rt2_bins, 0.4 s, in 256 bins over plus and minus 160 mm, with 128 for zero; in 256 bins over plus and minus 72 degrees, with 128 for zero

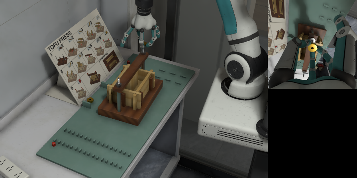R 521 -251 1007, 0 -1 -100, -72 69 0, 24, tips 0 -20 146, 89 -29 145, 12 16 146, -12 16 146, -89 -29 145. Base. Camera 10 1234 1960, 28 -74 -61, -94 -35 0

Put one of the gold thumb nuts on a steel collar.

0 128 128 119 128 128 128 240 128 128 128 128 128 128 128 128 128 128 128 128 128 128 128 128 128 128
